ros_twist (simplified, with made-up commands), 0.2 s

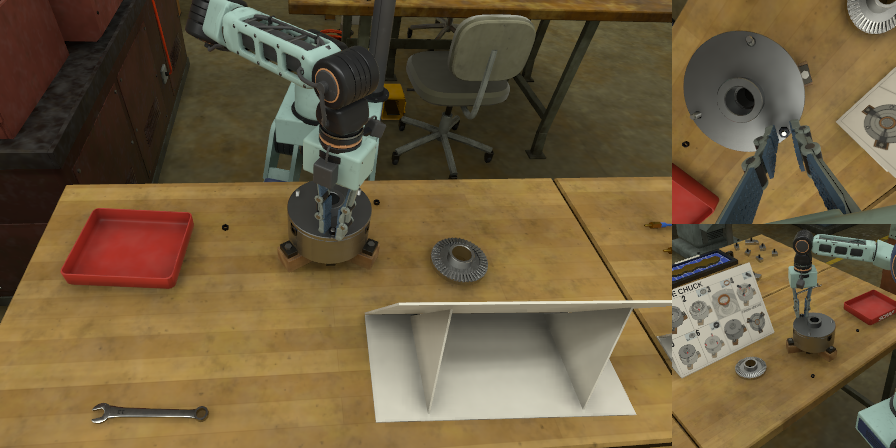R 536 116 1003, 0 0 -100, 34 94 0, 20. Base. Camera 1079 175 1583, -68 -7 -73, -16 99 6

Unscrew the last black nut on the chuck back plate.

twist: {linear: {x: -0.002, y: -0.003, z: 0.003}, angular: {x: 0.00, y: 0.00, z: -2.05}}
gripper: {position: 0.020}
cmd_vel: {linear: {x: 0.000, y: 0.000}, angular: {z: 0.00}}
